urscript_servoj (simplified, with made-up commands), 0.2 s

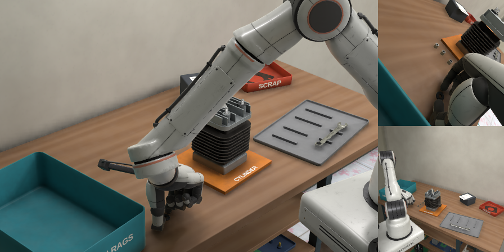R joints -68 38 103 -59 75 120, 369 415 -1, 1 -1 -100, 67 -74 1, 13, tips 25 43 155, 24 91 157, 9 62 105, -14 57 94, -30 55 84. Torso joints 508. Base. Camera -661 964 904, 75 -44 -49, -49 -87 2
servoj([-1.1875, 0.6629, 1.7953, -1.0253, 1.3037, 2.0959])
rq_move(232)
set_thumb([0.025, 0.043, 0.155])
set_index([0.024, 0.091, 0.157])
set_middle([0.009, 0.062, 0.105])
set_ring([-0.014, 0.057, 0.094])
set_little([-0.030, 0.055, 0.084])
set_torso([0.508])
set_base([0.000, 0.000, 0.0000])

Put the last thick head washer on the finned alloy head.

servoj([-1.1874, 0.6630, 1.7958, -1.0245, 1.3023, 2.0961])
rq_move(240)
set_thumb([0.025, 0.047, 0.155])
set_index([0.025, 0.087, 0.157])
set_little([-0.030, 0.056, 0.084])
set_base([0.000, 0.000, 0.0001])
